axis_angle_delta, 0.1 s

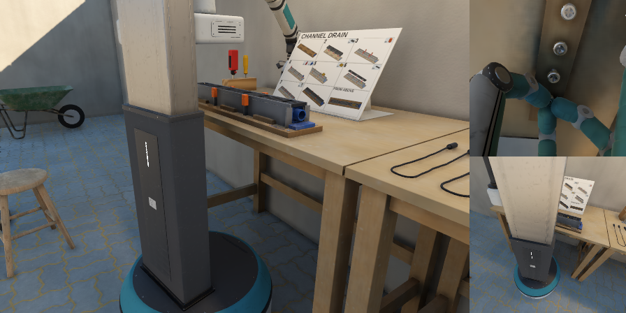R 743 127 877, 0 0 -100, 52 -86 0, 5, tips 0 -10 132, 101 -33 139, 7 9 133, -7 8 132, -99 -32 140. Base. Camera -586 -859 1100, 64 69 -34, 73 -69 -1

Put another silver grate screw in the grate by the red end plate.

position: 0.0 0.0 0.5; gripper: 0.0; thumb: 0.0 0.5 -0.3; index: -0.3 0.1 0.2; middle: -0.4 -0.4 -0.3; ring: 0.4 -0.3 -0.2; little: 0.4 0.1 0.2
base: 0.0 0.0 0.0
